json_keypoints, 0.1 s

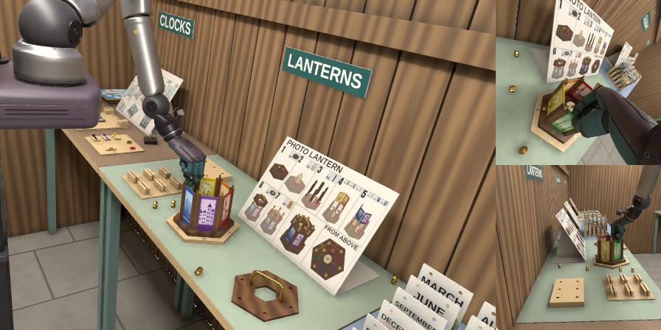R 432 49 133, 4 -5 -100, 66 -75 7, 0, tips 15 39 124, 23 52 124, 4 51 125, -10 40 63, -19 35 60. Base. Camera -32 -948 646, 51 78 -37, 86 -48 16
{"arm": {"points": [427.6, 55.4, 252.5, 425.4, 56.3, 132.1, 438.7, 41.4, 133.4], "thumb": [14.9, 39.4, 123.8], "index": [23.2, 52.3, 124.4], "middle": [3.8, 50.8, 125.3], "ring": [-9.7, 40.3, 63.3], "little": [-18.8, 34.7, 59.9]}, "base": [0.0, 0.0, 0.000]}

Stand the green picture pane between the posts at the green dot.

{"arm": {"points": [427.2, 55.6, 247.6, 425.1, 56.6, 127.2, 438.3, 41.7, 128.5], "thumb": [18.2, 65.2, 111.4], "index": [20.4, 40.7, 119.3], "middle": [5.1, 38.1, 118.3], "ring": [-9.8, 40.4, 63.0], "little": [-17.9, 34.7, 60.2]}, "base": [0.0, -0.1, 0.000]}
